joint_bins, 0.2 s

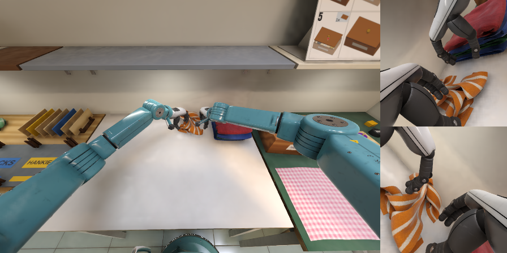R joints 83 20 -95 73 37 -48 66, 661 -74 852, 16 3 -99, 97 18 16, 45, tips 15 17 125, 21 77 126, 4 77 126. L joints 63 15 -55 67 51 -48 -2, 650 43 853, 13 -11 -99, -75 64 -17, 45, tips 15 -17 124, 21 -77 126, 4 -78 126. Torso joints 282. Base. Head 0 46. Camera 159 0 1338, 70 0 -72, 0 -100 0

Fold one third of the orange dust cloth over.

121 124 129 122 104 133 143 121 128 128 128 128 128 128 128 128 128 120 126 131 126 115 146 136 120 128 128 128 128 128 128 128 128 128 128 128 128 128 128 128
